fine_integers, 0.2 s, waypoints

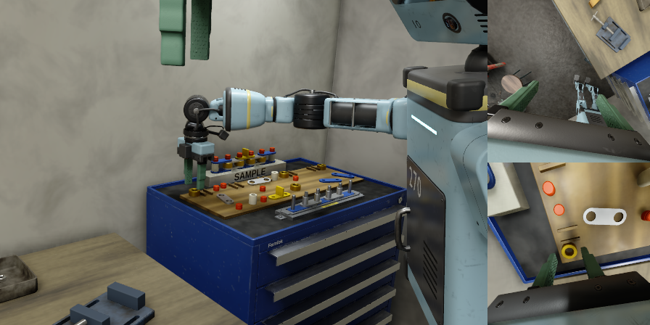R 587 -420 1007, 0 1 -100, -74 67 0, 46. L 440 362 1399, 0 0 -100, 0 -100 0, 110. Base. Camera 331 850 1418, 9 -96 -26, -99 -11 6
58675,-41956,100746,-12760,28657,109,4620,43952,36179,139893,-31412,0,20,11000,0,0,0

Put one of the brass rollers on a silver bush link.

58576,-41944,99446,-12769,28660,99,4620,43975,36180,139875,-31411,-1,26,11000,9,0,2
